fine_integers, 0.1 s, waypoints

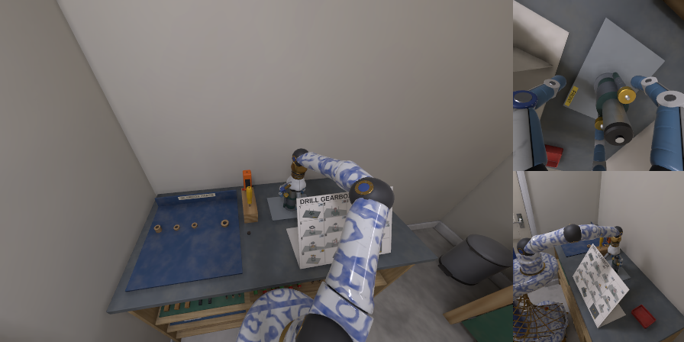R 603 -129 107, 0 0 -100, 100 0 0, 112, tips 0 -61 147, 52 31 147, -59 37 146. Base. Camera 27 138 753, 78 -11 -61, -13 -99 0
60317,-12866,10706,22129,22236,16,11166,0,-6083,14656,5229,3087,14685,-5921,3722,14562,0,0,0

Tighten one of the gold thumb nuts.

59173,-11314,10785,22190,22250,24,10421,0,-6085,14654,5160,3166,14681,-5085,2793,14665,-13,-43,-1
